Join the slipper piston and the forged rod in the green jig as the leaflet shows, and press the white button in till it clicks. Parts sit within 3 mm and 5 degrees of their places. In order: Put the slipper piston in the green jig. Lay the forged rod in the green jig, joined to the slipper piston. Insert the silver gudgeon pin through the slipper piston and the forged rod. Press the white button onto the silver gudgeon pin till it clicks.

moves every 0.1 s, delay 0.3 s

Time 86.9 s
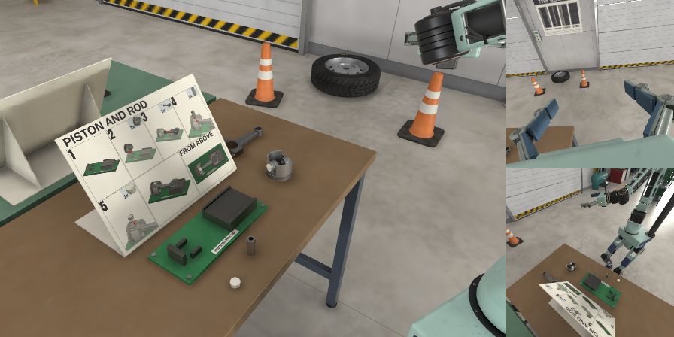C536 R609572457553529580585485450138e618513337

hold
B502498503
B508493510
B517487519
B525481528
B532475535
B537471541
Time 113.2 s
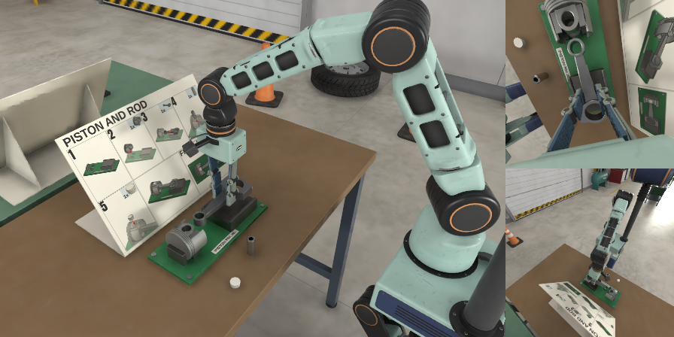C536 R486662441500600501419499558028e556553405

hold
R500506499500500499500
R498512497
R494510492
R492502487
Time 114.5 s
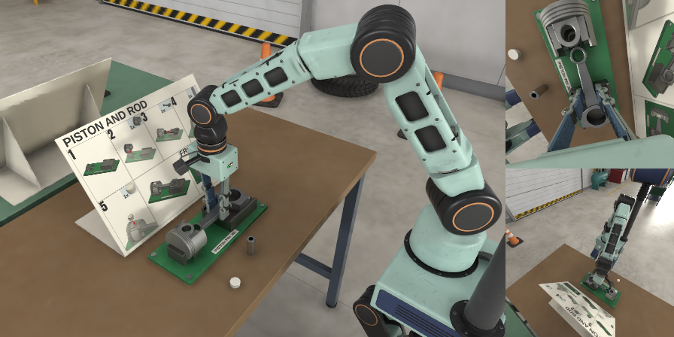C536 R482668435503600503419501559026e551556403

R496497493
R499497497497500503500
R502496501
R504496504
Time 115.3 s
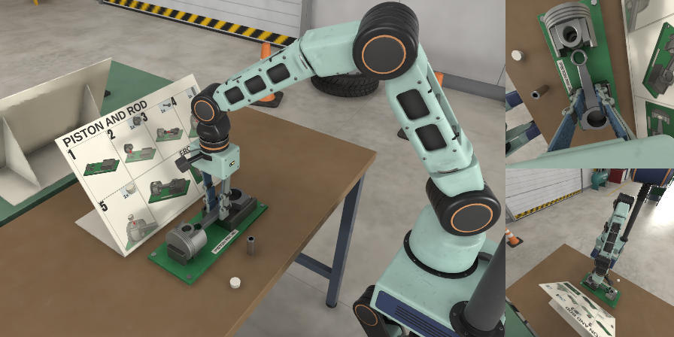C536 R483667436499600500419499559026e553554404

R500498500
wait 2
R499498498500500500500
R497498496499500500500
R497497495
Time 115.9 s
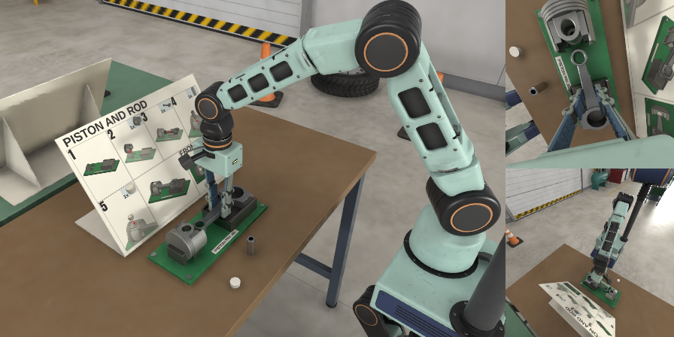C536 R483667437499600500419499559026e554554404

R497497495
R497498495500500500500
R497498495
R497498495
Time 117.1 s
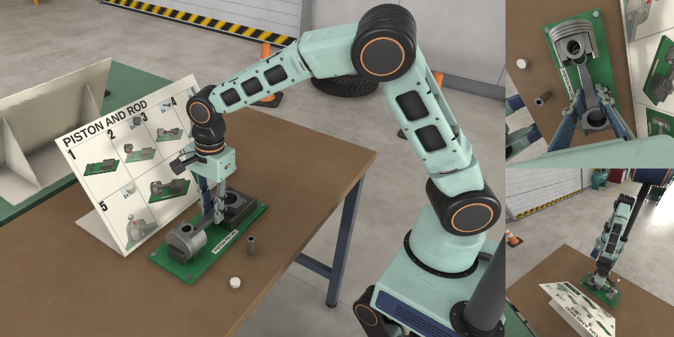C536 R479667431499600499419500559025e552555403

R497498496
R498498497
R499498498
R499498499
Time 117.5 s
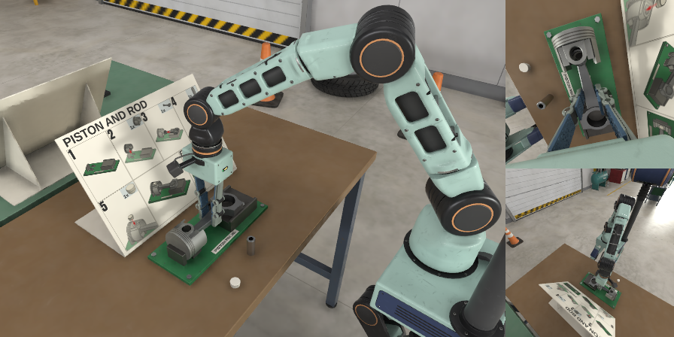C536 R478667429498600498419500559025e551556403

R499498499500500500500
hold
hold
R501500500500500500520
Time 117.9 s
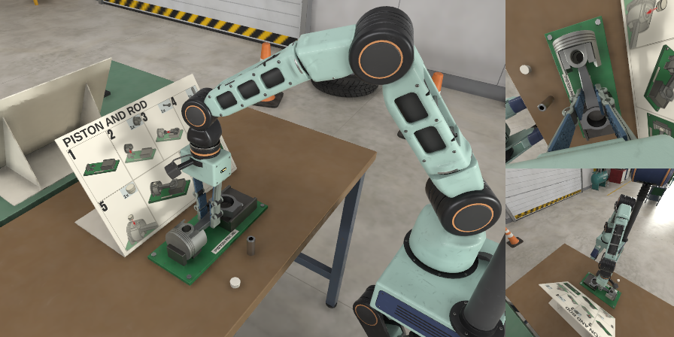C536 R477667428499600498419500559025e551556402

hold
hold
hold
hold
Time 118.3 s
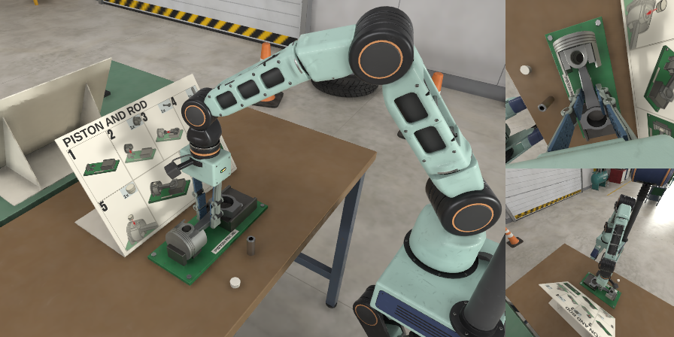C536 R477667428498600498419500559034e551556402

hold
R501490500499500501496
R504478499497500502500
R514472497492499506500
R523474494486497510500
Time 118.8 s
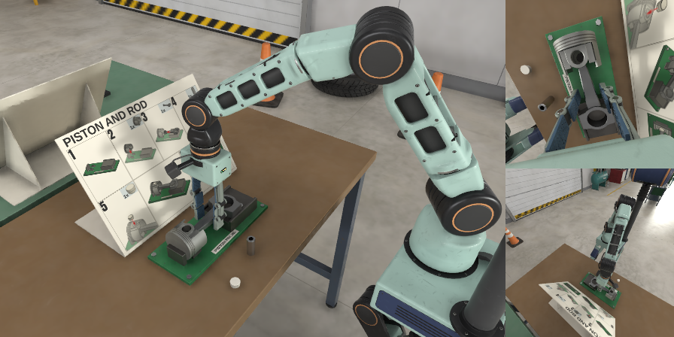C536 R477667428499600498419500559046e551556402

R529481493482497512500
R531489492480497512500
R531496492479497512500
R531499492479497512500
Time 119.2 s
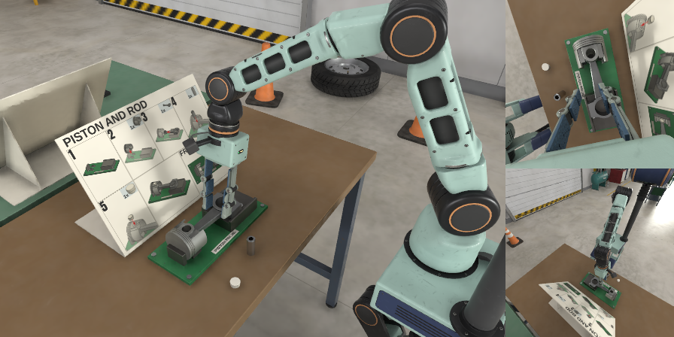C536 R484656426487598483418499557042e562549405

R530501492480497512500
R528503493482497511500
R521505495486497508500
R514508496490498505500
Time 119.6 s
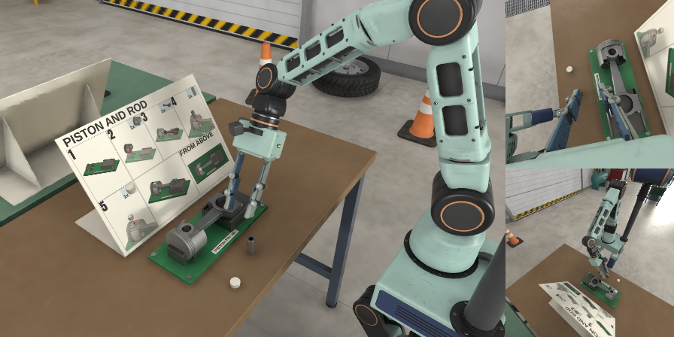C536 R500654422469582451415500553042e576545413

R508509497494499502500
R503507499
hold
hold
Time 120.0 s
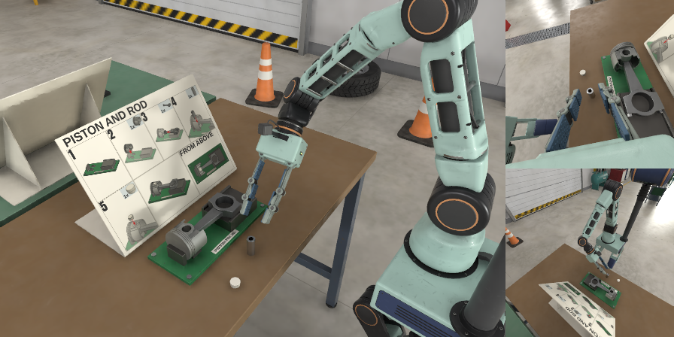C536 R506657420463569438414500551042e575546418

hold
R498509496
R496518491
R494523487
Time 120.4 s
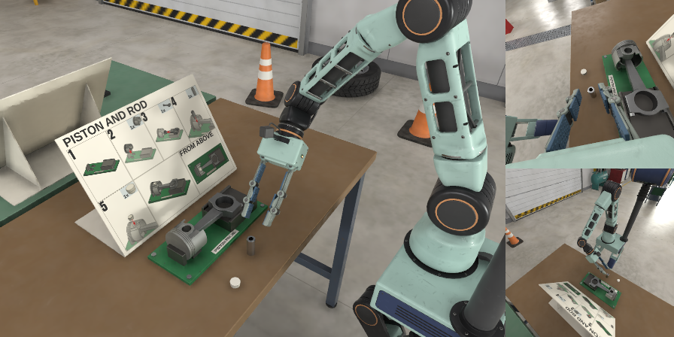C536 R507658420464569438414500551042e574547419

R494522488
R495517490
R496511493
R498506497
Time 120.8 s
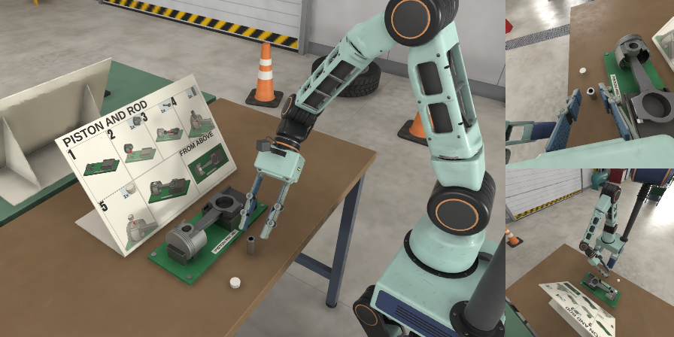C536 R504666416464569438414500550042e570549421

hold
hold
R500499500
hold
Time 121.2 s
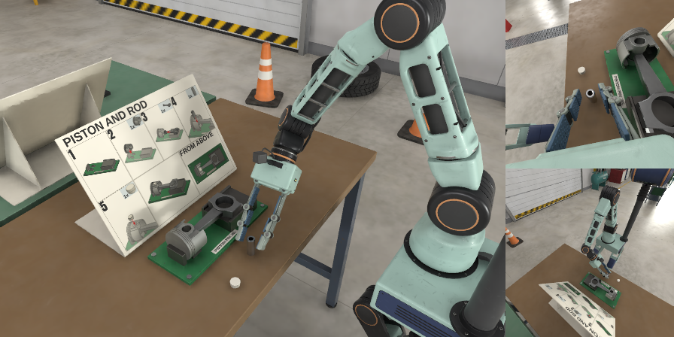C536 R503670414464569438414500550042e566551422

hold
R500500500500500500460
R500500500500500500460
R500500500500500500460
hold
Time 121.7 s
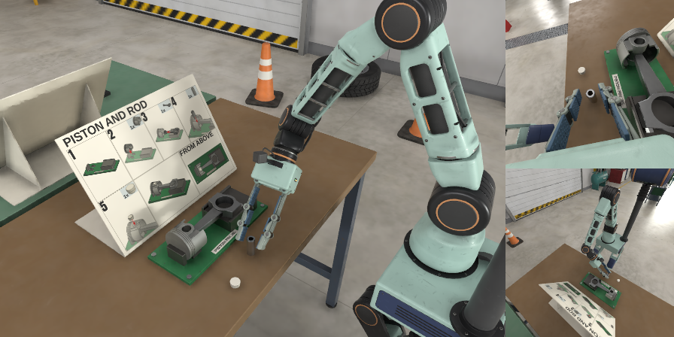C536 R503670414464569438414500551042e567550422

hold
hold
hold
hold
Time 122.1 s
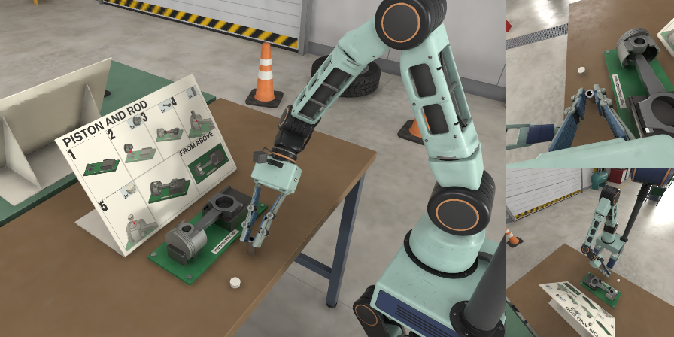C536 R503670414464569438414500551019e567550422

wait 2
R498489500
R494476500500502500500
R485466500500507500500
R475461499500513500500
R466462499500517500500
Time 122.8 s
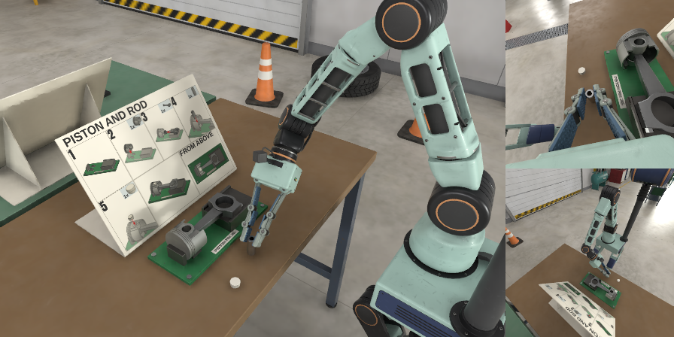C536 R502667414463569438414500551019e570548420

R460465500500520501500
R455468500499523501500
R455473500500523501500
R458486500500522501500
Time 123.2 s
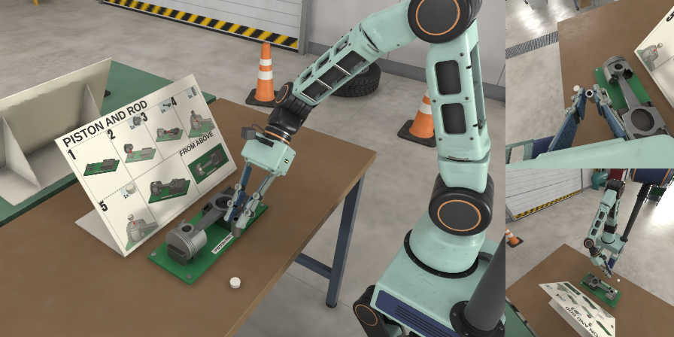C536 R490651414452570447427500568019e579544411

R464499500500519501500
R478510500500512501500
R492514500
R499511501500501500500
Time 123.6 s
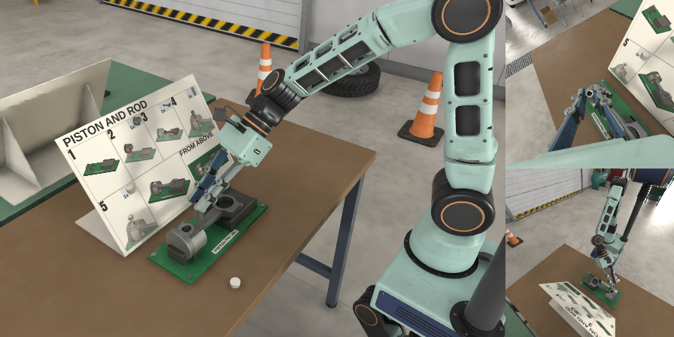C536 R471642414437570465452500588019e580543407

hold
hold
hold
R500502500
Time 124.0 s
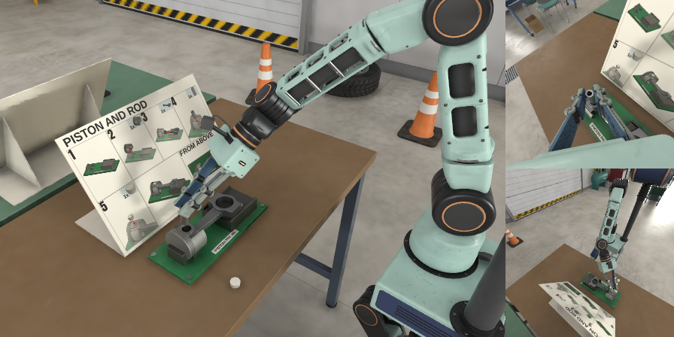C536 R467646414434569470459500591019e577544408

R500503500500500499500
hold
R500501501
hold
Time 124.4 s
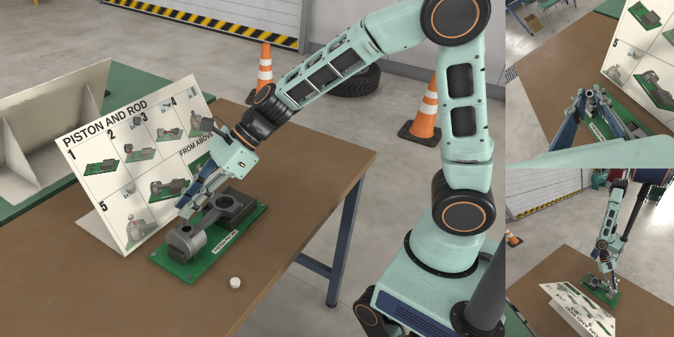C536 R467647414435570470459501591019e577544408

hold
hold
R500504499
R500508499
R500510500
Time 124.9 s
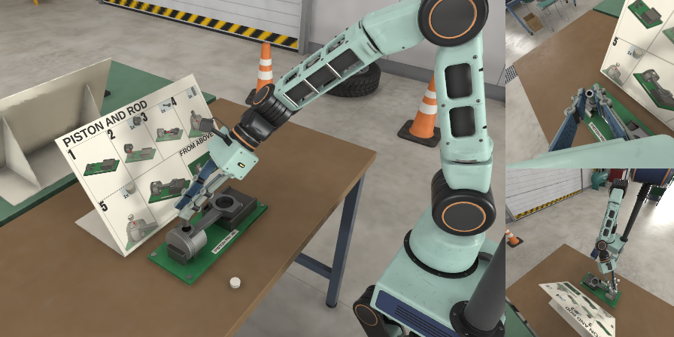C536 R467647414435570470459501591019e576544408

R501510500
R500511500
R500513500
R500513500
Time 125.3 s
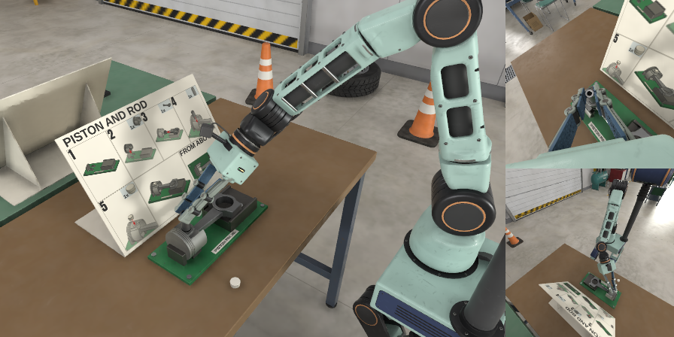C536 R467651413435570470459501591019e574545409

R500510500
R501506501
R501502501500500499500
hold
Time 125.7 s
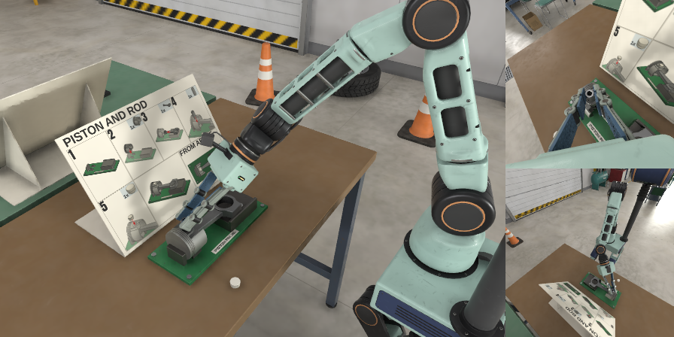C536 R467656413435570470459501591019e572546410

hold
R500500500500500500531
hold
hold
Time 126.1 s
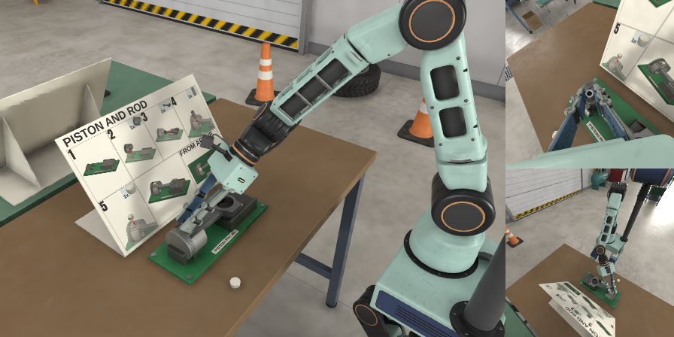C536 R467657414435570470459501591019e570546411

hold
hold
hold
hold
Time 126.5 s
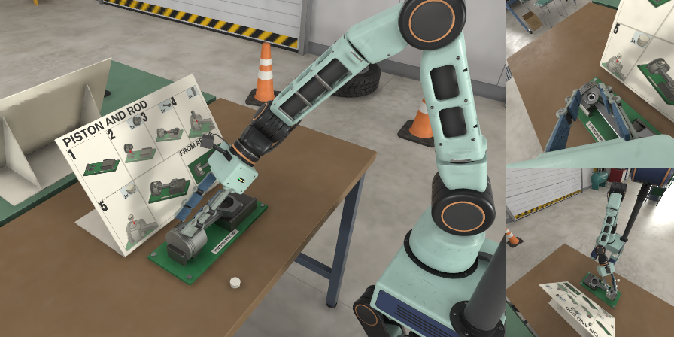C536 R467657414435570470459501591050e570546411

hold
R504491500500499500492
R509482499500497500500
R519482494500491501500
R529490488500485500500
R534500484500481500500
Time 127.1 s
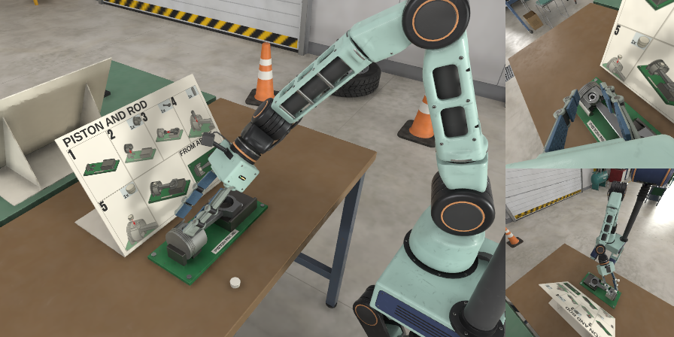C536 R469653413436570469457501590044e574545410

R536509480500478501500
R536516479500477500500
R535520479500477500500
R530521482500480500500
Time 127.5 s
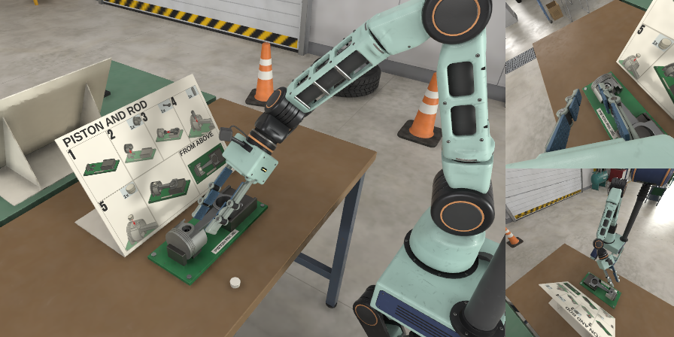C536 R481651408444570456438500578042e578543409

R524521485500484500500
R515517490500490500500
R507512496e489505502
R503507499500498499500
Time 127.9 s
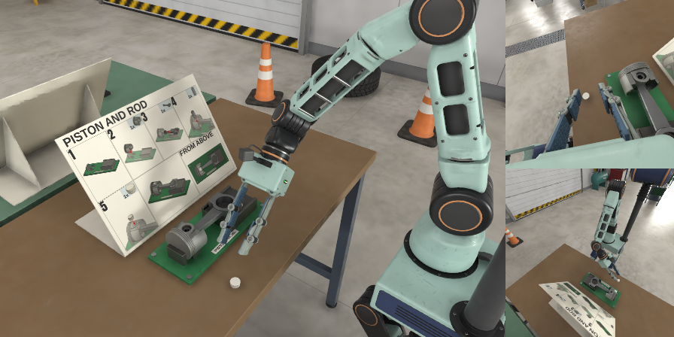C536 R496661399461570440416499554042e574545413

R501503499
R499501500500500500500
hold
hold
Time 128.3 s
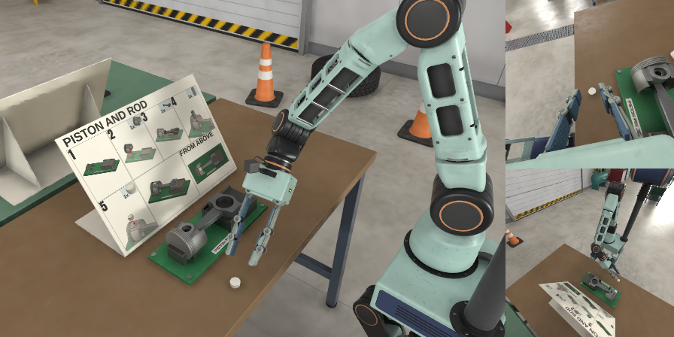C536 R498664397464570438413500550042e571547413

hold
R497508496
R494516492
R493521489
R493519489
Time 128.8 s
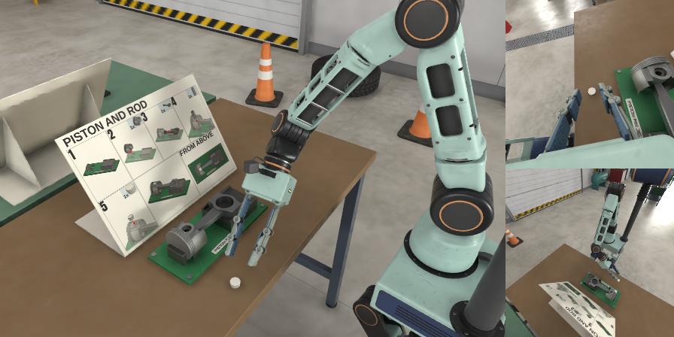C536 R498665397464570438414500550042e570547414

R495515491
R497510494
R499505497
hold
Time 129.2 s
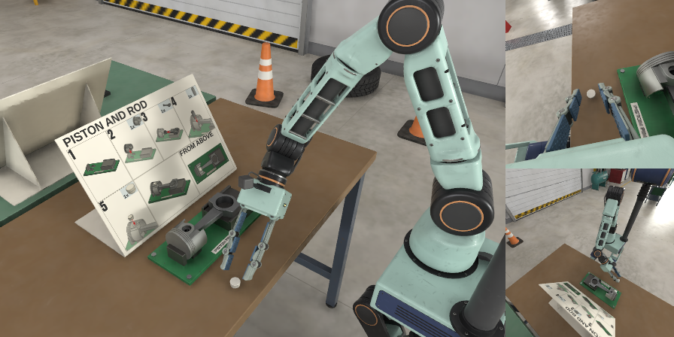C536 R495673393464570438413500550042e562551416

R500500500
hold
R500500500500500500460
R500500500500500500460
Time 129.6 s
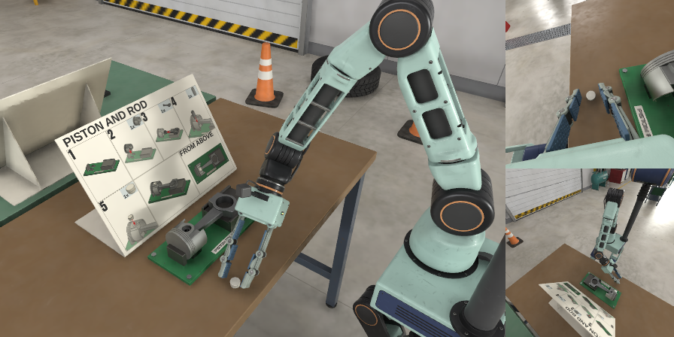C536 R494675392464570438414500550042e561551416

R500500500500500500460
R500500500500500500465
hold
hold
hold
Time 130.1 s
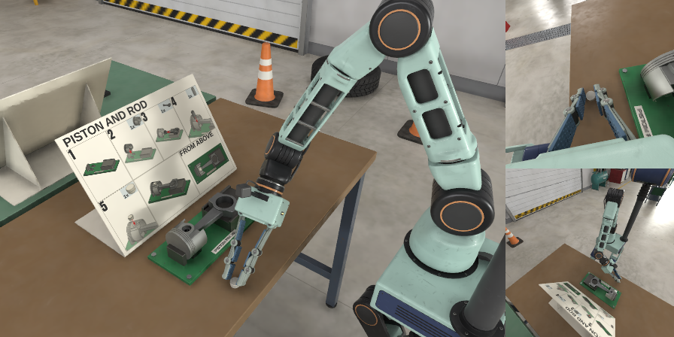C536 R494675392464570438414500550021e561551416

hold
R499490501500501500500
R496480502500502500500
R490471508500506500500
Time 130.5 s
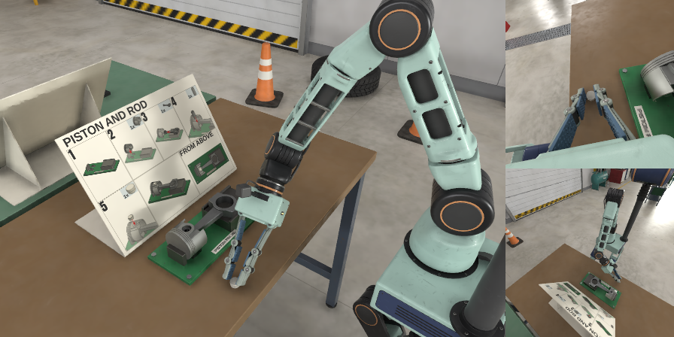C536 R494675392464570438414500550020e561551416

R482467515500511500500
R474467521500516500500
R469472524500519500500
R465476527499521500500
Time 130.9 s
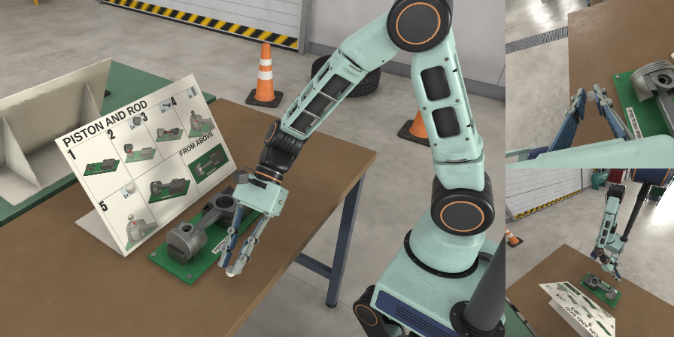C536 R490663395458570442419500559020e570547412

R465479528500522500500
R469485526500520500500
R475492521500517501500
R483500514500512501500
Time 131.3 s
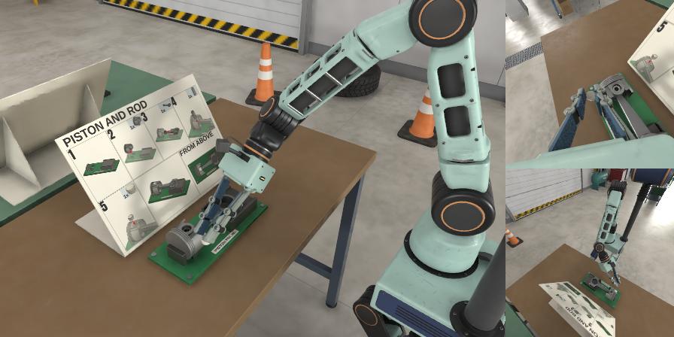C536 R475653407443570457440501580020e574545410

R492505506501506501500
R497506502
hold
hold
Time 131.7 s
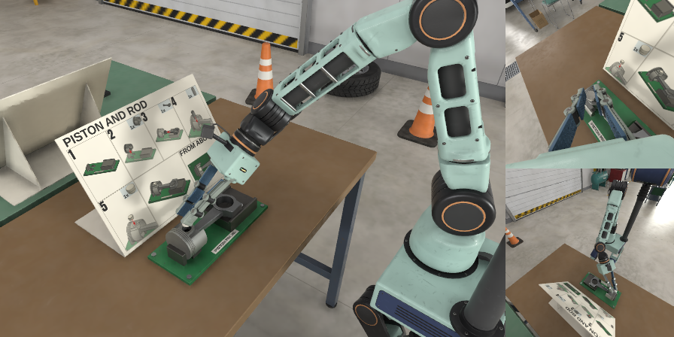C536 R468651413436570467455501589020e574545409

hold
R500506501
R500511502501500500500
R500512501
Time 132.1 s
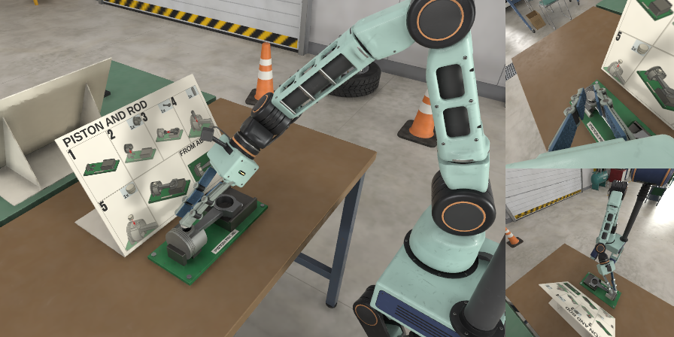C536 R467652413436570469456500590020e573545410

R500508500
R500509500
R499510500
R500511501
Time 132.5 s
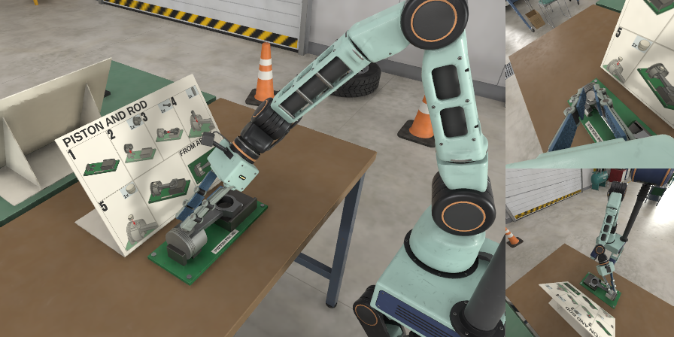C536 R467655414435570469456499590020e571546410

R499513501
R499514501
hold
R499511500
